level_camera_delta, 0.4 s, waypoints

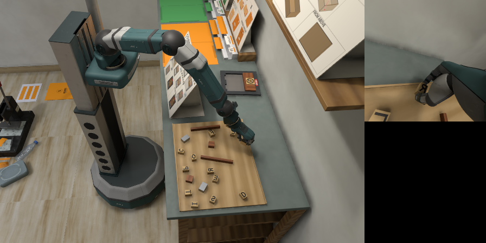R 306 1105 785, 8 99 11, 81 0 -59, 14, tips 15 26 125, 15 67 126, 7 44 67. Base. Camera 1172, 0 77 63, 100 0 0

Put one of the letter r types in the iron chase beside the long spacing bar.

R510499611500482500486t501507499i501493498m500500500 B500500500
